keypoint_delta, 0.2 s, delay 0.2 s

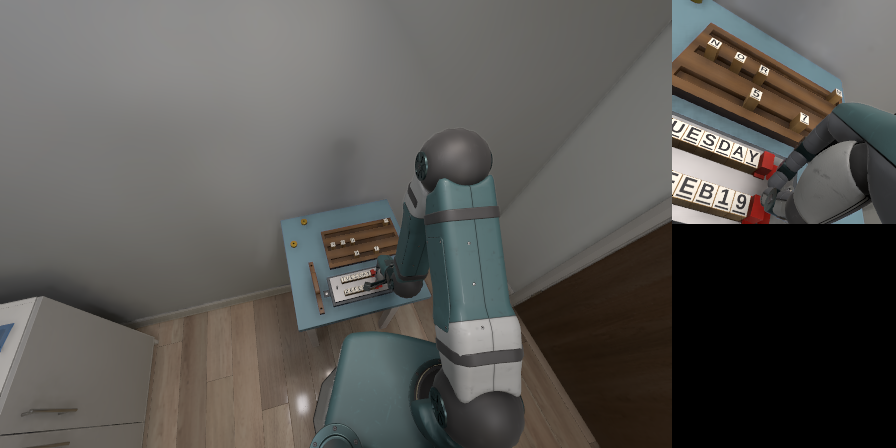R 140 840 350, -11 99 -6, 6 7 100, 0, tips 16 38 122, 17 51 123, 6 44 68. Base. Head 14 56. Camera 898, 0 83 56, 100 0 0

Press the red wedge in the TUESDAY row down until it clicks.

R500494498500500498500500507t500498501i499508502m500500506 B500500500
